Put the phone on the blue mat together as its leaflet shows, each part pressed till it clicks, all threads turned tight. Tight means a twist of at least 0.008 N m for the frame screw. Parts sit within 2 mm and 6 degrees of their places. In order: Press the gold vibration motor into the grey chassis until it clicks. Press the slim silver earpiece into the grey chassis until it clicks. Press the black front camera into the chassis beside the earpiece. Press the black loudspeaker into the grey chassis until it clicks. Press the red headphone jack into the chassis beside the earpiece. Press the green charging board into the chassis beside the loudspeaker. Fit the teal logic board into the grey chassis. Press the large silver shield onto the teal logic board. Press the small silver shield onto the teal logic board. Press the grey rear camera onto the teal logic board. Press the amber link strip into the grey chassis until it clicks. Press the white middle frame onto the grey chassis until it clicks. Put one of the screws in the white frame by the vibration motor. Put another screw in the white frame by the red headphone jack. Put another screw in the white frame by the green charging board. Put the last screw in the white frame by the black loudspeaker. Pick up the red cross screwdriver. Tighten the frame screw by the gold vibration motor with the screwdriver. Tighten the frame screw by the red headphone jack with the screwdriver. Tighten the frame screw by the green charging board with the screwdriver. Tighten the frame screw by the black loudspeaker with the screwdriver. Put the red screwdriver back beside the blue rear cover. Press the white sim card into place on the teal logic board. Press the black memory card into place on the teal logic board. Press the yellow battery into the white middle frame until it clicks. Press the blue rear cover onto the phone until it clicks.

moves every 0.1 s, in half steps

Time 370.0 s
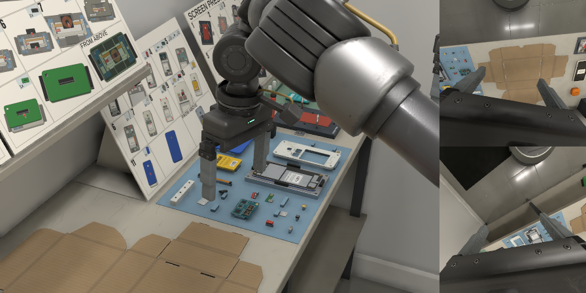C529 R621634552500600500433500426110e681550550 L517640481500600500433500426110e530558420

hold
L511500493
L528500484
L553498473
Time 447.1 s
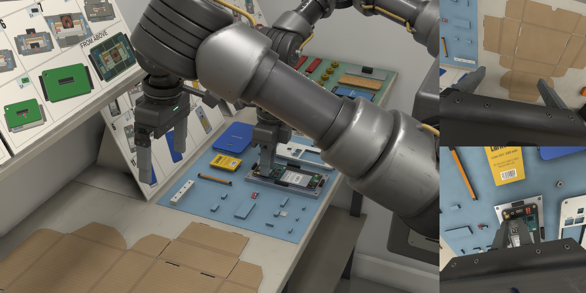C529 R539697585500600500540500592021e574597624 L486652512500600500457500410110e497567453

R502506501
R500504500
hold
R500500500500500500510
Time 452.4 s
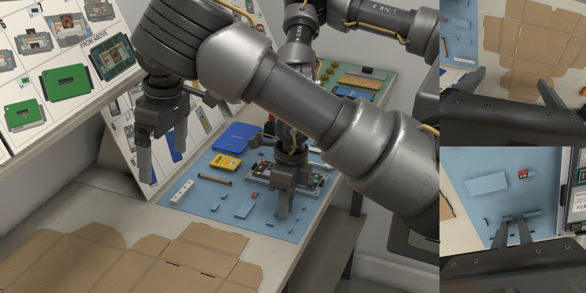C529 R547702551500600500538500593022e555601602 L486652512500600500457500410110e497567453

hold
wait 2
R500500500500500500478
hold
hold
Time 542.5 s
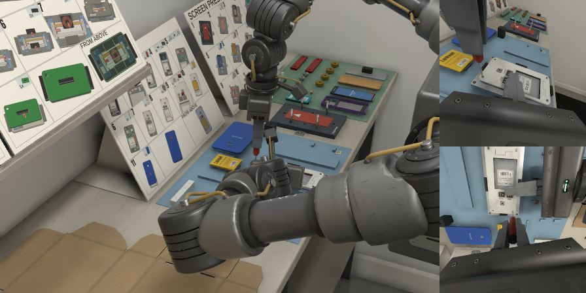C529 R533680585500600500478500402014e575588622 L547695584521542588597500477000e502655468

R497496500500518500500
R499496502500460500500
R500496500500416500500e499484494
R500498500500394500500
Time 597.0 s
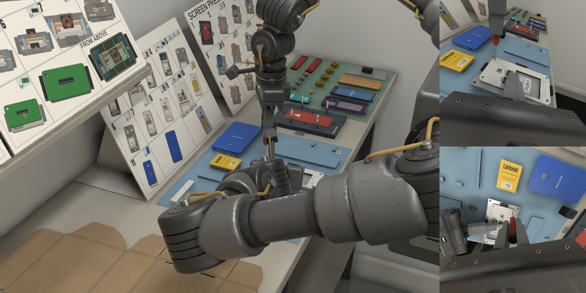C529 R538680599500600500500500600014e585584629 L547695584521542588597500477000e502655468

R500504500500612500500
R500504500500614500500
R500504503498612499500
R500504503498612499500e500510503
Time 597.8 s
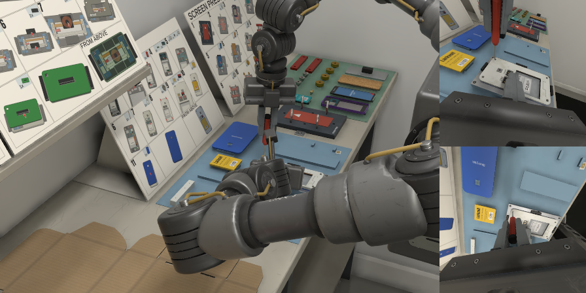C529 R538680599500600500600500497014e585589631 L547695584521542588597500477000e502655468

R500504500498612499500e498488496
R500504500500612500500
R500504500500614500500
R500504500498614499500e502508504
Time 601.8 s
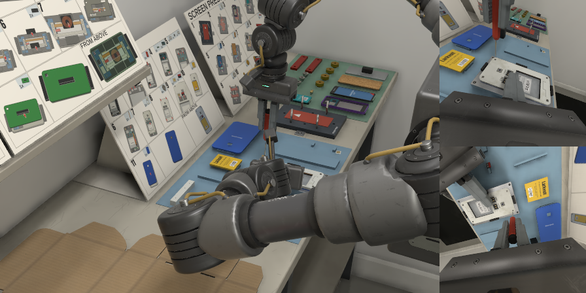C529 R538677598500600500411500546014e585578626 L547695584521542588597500477000e502655468

R499500502
R499500502498498499500
hold
R499502502500500500500
hold
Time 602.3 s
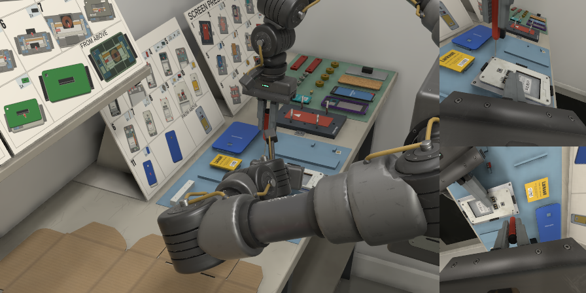C529 R538677599500600500411500545014e585578626 L547695584521542588597500477000e502655468

R500500500
hold
R500502500500478500500e502512507
R499506502500444500500
R499510502500442500500
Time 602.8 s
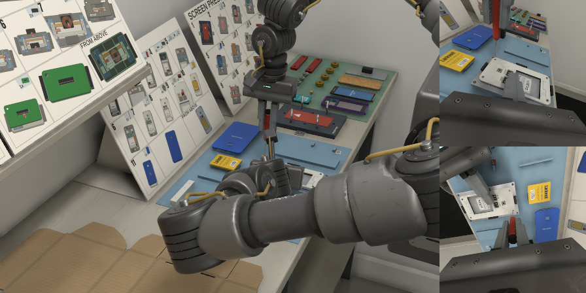C529 R538678598500600500404500529014e585580627 L547695584521542588597500477000e502655468

R499512502
R499512502
R499510502500500500500
R499506502
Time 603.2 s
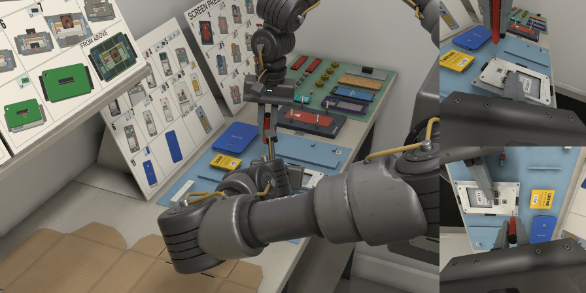C529 R538680599500600500401500516014e584581627 L547695584521542588597500477000e502655468

R500504500
R500504500500526500500
R500504500500568500500
R499506502497598500500
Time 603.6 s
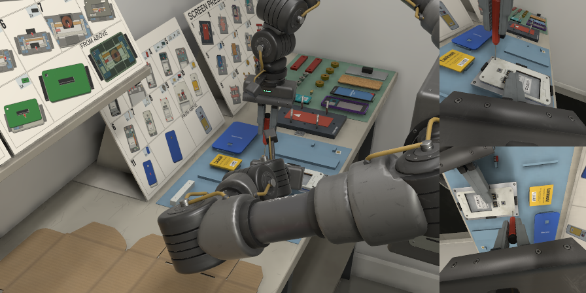C529 R538680599500600501407500536014e584582628 L547695584521542588597500477000e502655468

R499506502497608500500
R500506500498608499500
R500506500500608500500
R500506500500610500500e502510504
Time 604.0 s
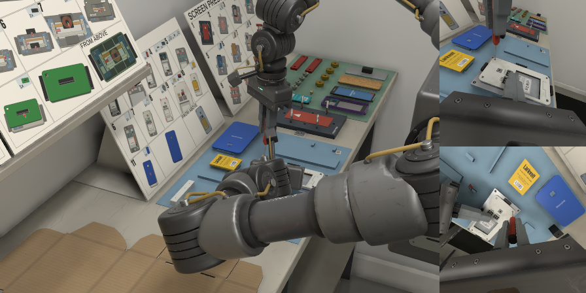C529 R538680599500600500458500591014e585586629 L547695584521542588597500477000e502655468

R499506502499610502500
R499506502499610502500e502502501
R499506502500608500500
R497506500498608499500
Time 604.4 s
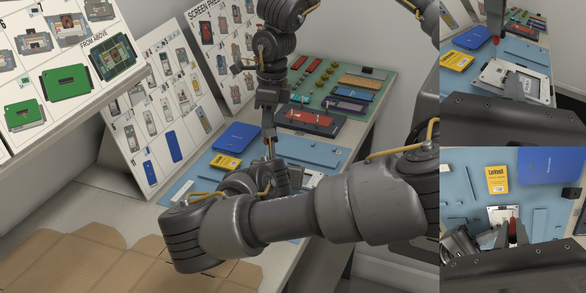C529 R539680599500600500533500594014e585586630 L547695584521542588597500477000e502655468

R497504500500610500500
R499504502500610500500
R499506502500610500500e500508503
R499506502500608500500
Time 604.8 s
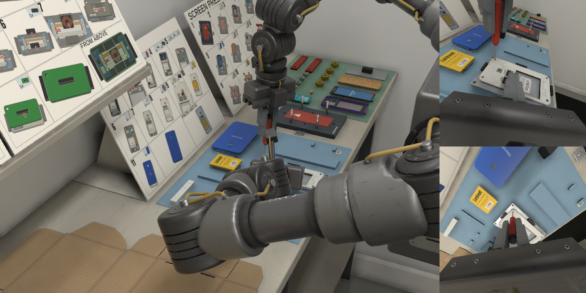C529 R538680599500600500590500544014e585589631 L547695584521542588597500477000e502656468

R499504502500610500500e498500499
R499504502498608499500
R499504502498608499500e498490496
R500504500500610500500
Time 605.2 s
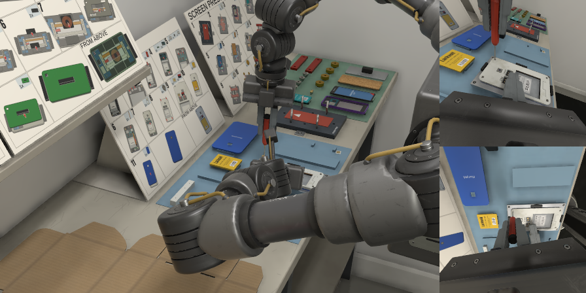C529 R538680599500600500595500469014e585589630 L547695584521542588597500477000e502656468

R500504500500610500500e500500500
R500504500500610500500
R499504502498608499500
R499504502498608499500e500496500
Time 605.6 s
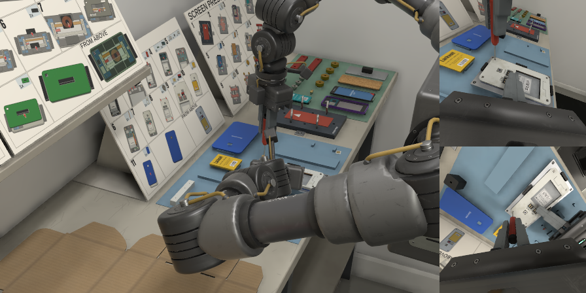C529 R538680599500600501546501411014e585590631 L547695584521542588597500477000e502656468

R500504500499608502500e501490498
R500504500500608500500
R500504500500608500500e500508503
R499502502498582499500
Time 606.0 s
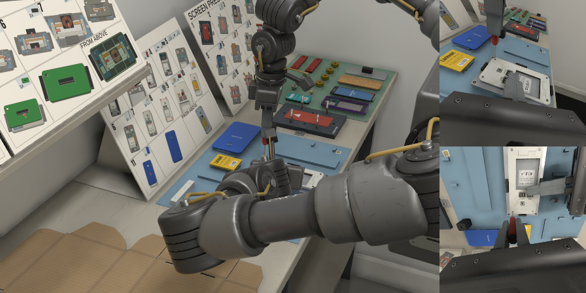C529 R538680599500600501471501404014e585589630 L547695584521542588597500477000e502655468

R500500503498538499500
R499498502500482500500
R500496500500432500500
R500496500500400500500e501484496
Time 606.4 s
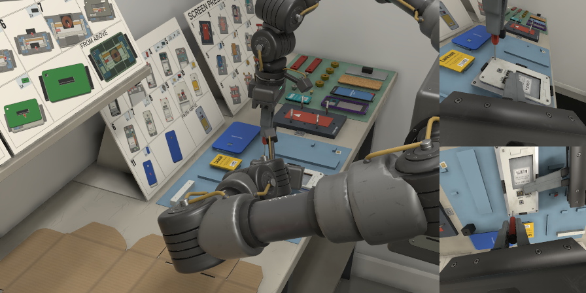C529 R538680599500600500475500403014e585589631 L547695584521542588597500477000e502655468

R499498502500392500500
R499498502500392500500
R497498500500390500500e498482493
R499498502500390500500
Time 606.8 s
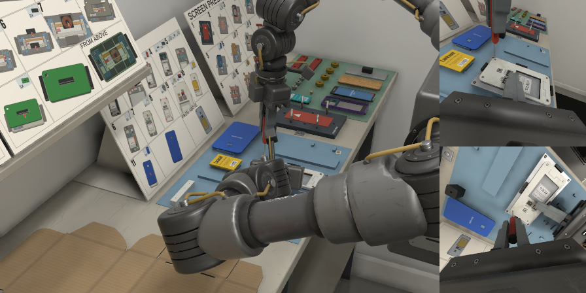C529 R538679599500600500550500413014e585586629 L547695584521542588597500477000e502656468

R500498500500390500500
R500498500500390500500
R499500502500390500500
R499500502500390500500
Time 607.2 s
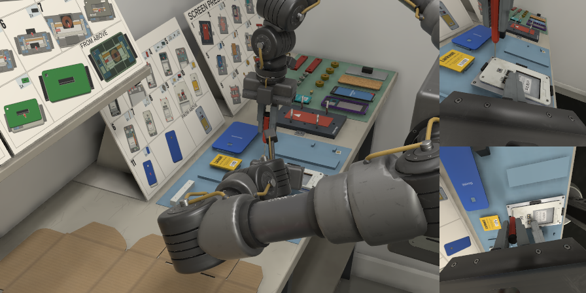C529 R538679599500600500597500475014e585584629 L547695584521542588597500477000e502655468

R499500502500392500500
R500498500500390500500
R500498500500390500500
R499498502500390500500e499484494
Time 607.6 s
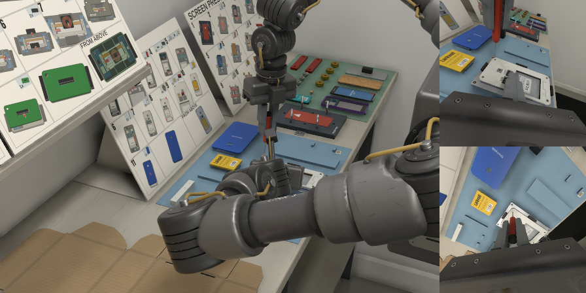C529 R538678598500600500586500550014e585582628 L547695584521542588597500477000e502655468

R499498502499390502500
R499498502499390502500
R500500500500392500500e502502501
R499500502500390500500
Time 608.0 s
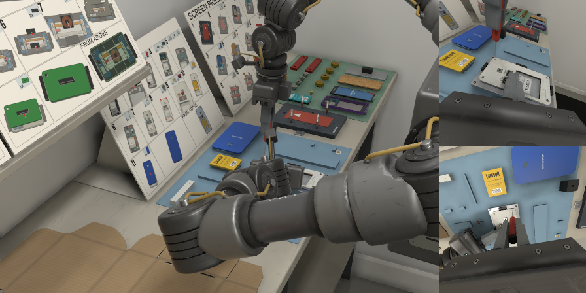C529 R538678599500600500526500597014e585580627 L547695584521542588597500477000e502655468

R499500502500390500500
R499498502500390500500
R500498500500390500500
R500498500500390500500
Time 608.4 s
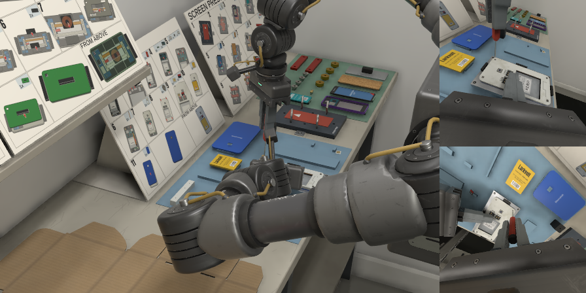C529 R538678599500600500450500587014e585579627 L547695584521542588597500477000e502655468

R500498500500390500500e502506504
R499500502500418500500
R500502503500460500500
hold
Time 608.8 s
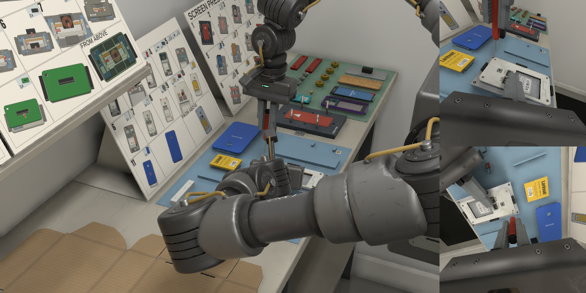C529 R538677599500600500411500546014e585580627 L547695584521542588597500477000e502655468

hold
hold
R499500502
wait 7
R500504500500482500500
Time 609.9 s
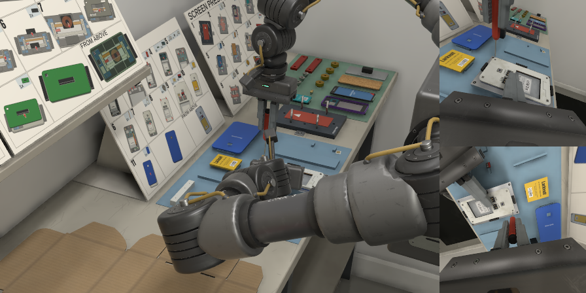C529 R538677599500600500411500546014e585580627 L547695584521542588597500477000e502655468

R500508500500466500500
R499512502500472500500
R499512502
R499510502
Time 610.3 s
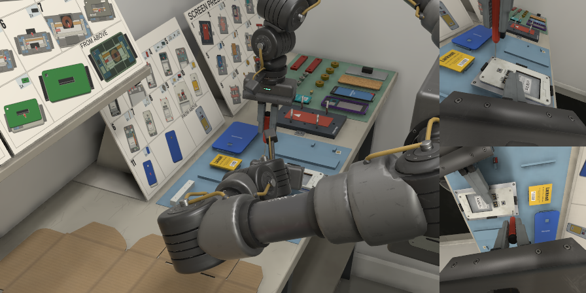C529 R538679599500600500405500530014e584580627 L547695584521542588597500477000e502655468

R499508502
R499506502
R500504500500506500500
R500504500500544500500
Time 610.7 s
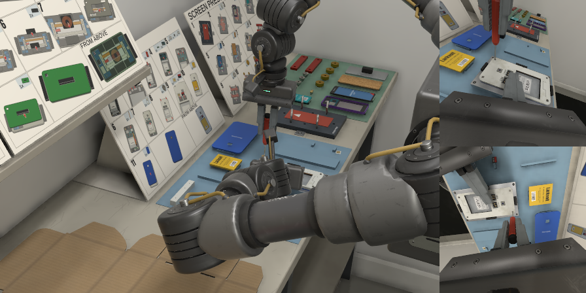C529 R538680599500600500405500532014e584581627 L547695584521542588597500477000e502655468

R500506500498586499500
R499506502498610499500
R500506500498614499500
R500506500499614502500
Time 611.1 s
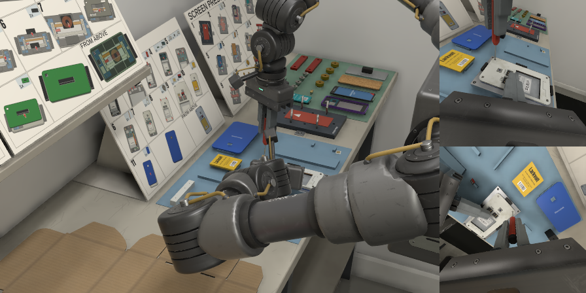C529 R538680599500600500447500585014e584584628 L547695584521542588597500477000e502655468

R500506500499616502500
R499506502497616500500e502510504
R497506500498614499500
R498506499500614500500
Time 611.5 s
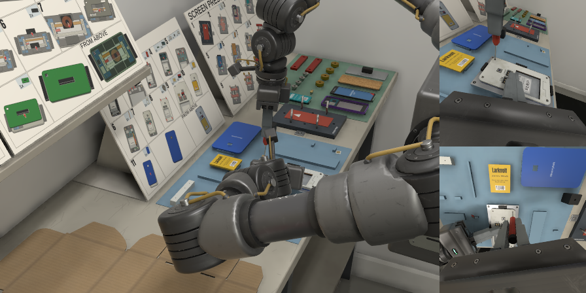C529 R538680599500600500525500597014e585586630 L547695584521542588597500477000e502655468

R498506499500614500500
R499506502499616502500
R499504502497616500500e503510505
R499504502500614500500e498490496
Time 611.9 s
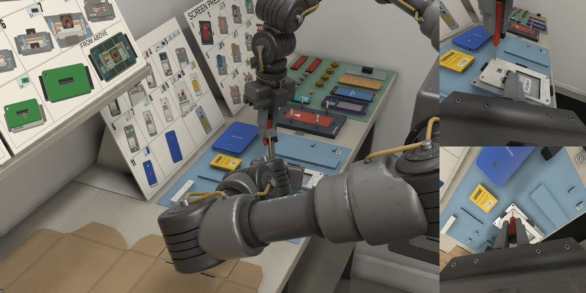C529 R538680599500600500588500548014e585590631 L547695584521542588597500477000e502655468

R499504502500614500500
R499504502500616500500
R499504502500614500500e500510503
R499504502498616499500e498496499
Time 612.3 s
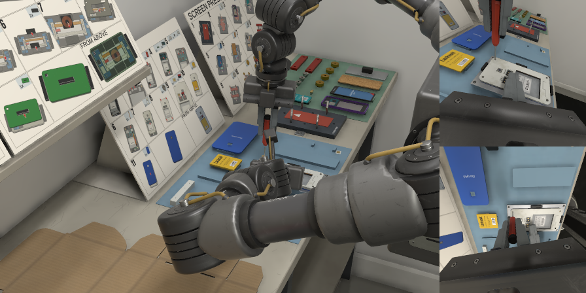C529 R538680599500600500595500470014e585590631 L547695584521542588597500477000e502656468

R499504502500616500500e498488496
R499504502500614500500
R499504502500614500500
R499504502500614500500e499506502
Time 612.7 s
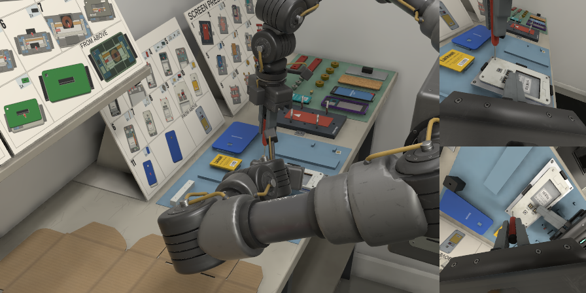C529 R538680599500600501543501410014e585589631 L547695584521542588597500477000e502656468

R499504502500614500500e498488496
R499504502500614500500
R499502502500606500500e500502500
R499500502500568500500
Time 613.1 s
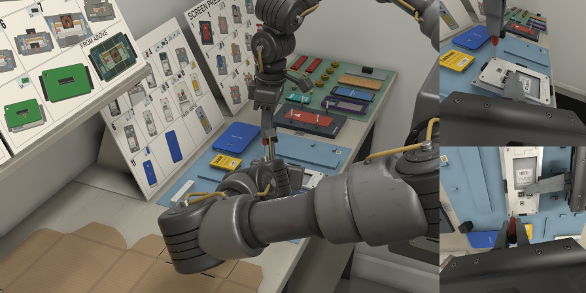C529 R538680599500600501466501406014e585589630 L547695584521542588597500477000e502656468

R499496502500520500500
R499496502500462500500
R500496500500418500500
R500498500500394500500e501484496
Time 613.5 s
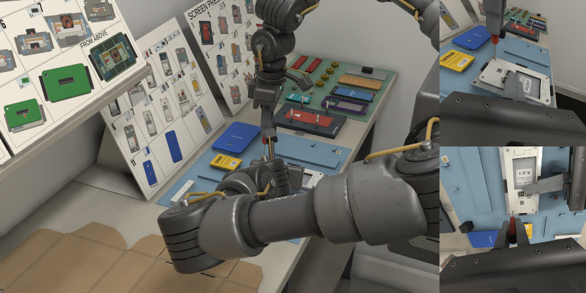C529 R538680599500600500483500402014e585588630 L547695584521542588597500477000e502655468

R499498502500392500500
R499496502500392500500
R500496500500392500500
R500498500500390500500
